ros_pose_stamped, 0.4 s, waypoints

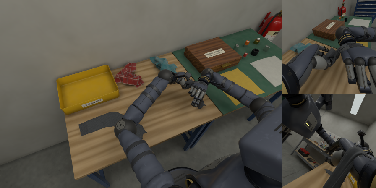R 406 -137 161, -44 72 -54, -28 46 84, 10, tips 15 35 124, 23 59 125, 6 59 125, -10 40 66, -22 39 60. L 534 -172 144, -34 -38 -86, -71 70 -3, 5, tips 22 -49 121, 23 -94 127, 5 -44 124, -10 -43 56, -22 -42 51. Base. Camera 113 302 875, 54 -24 -81, -42 -91 -1
right_pose: {position: {x: 0.4058, y: -0.1366, z: 0.1614}, orientation: {x: 0.236, y: -0.845, z: -0.462, w: 0.131}}
right_gripper: {position: 0.0099}
right_thumb: {thumb_x: 0.0148, thumb_y: 0.0345, thumb_z: 0.1244}
right_index: {index_x: 0.0234, index_y: 0.0594, index_z: 0.1255}
right_middle: {middle_x: 0.0062, middle_y: 0.0595, middle_z: 0.1252}
right_ring: {ring_x: -0.0098, ring_y: 0.0400, ring_z: 0.0659}
right_little: {little_x: -0.0216, little_y: 0.0391, little_z: 0.0596}
left_pose: {position: {x: 0.5344, y: -0.1723, z: 0.1442}, orientation: {x: 0.368, y: -0.892, z: 0.113, w: 0.237}}
left_gripper: {position: 0.0054}
left_thumb: {thumb_x: 0.0220, thumb_y: -0.0489, thumb_z: 0.1208}
left_index: {index_x: 0.0233, index_y: -0.0940, index_z: 0.1272}
left_middle: {middle_x: 0.0052, middle_y: -0.0445, middle_z: 0.1241}
left_ring: {ring_x: -0.0101, ring_y: -0.0431, ring_z: 0.0559}
left_little: {little_x: -0.0215, little_y: -0.0419, little_z: 0.0509}
base: {forward: 0.0000, left: 0.0000, turn_left: 0.000}

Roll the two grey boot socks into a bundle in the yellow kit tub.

right_pose: {position: {x: 0.4067, y: -0.1390, z: 0.1951}, orientation: {x: 0.241, y: -0.862, z: -0.429, w: 0.121}}
right_gripper: {position: 0.0098}
right_thumb: {thumb_x: 0.0146, thumb_y: 0.0348, thumb_z: 0.1248}
right_index: {index_x: 0.0234, index_y: 0.0595, index_z: 0.1255}
right_middle: {middle_x: 0.0062, middle_y: 0.0596, middle_z: 0.1252}
right_ring: {ring_x: -0.0106, ring_y: 0.0400, ring_z: 0.0662}
right_little: {little_x: -0.0213, little_y: 0.0384, little_z: 0.0595}
left_pose: {position: {x: 0.5329, y: -0.1706, z: 0.1704}, orientation: {x: 0.367, y: -0.893, z: 0.113, w: 0.235}}
left_gripper: {position: 0.0000}
left_thumb: {thumb_x: 0.0166, thumb_y: -0.0533, thumb_z: 0.1186}
left_index: {index_x: 0.0233, index_y: -0.0941, index_z: 0.1272}
left_middle: {middle_x: 0.0053, middle_y: -0.0395, middle_z: 0.1208}
left_ring: {ring_x: -0.0103, ring_y: -0.0433, ring_z: 0.0562}
left_little: {little_x: -0.0211, little_y: -0.0419, little_z: 0.0510}
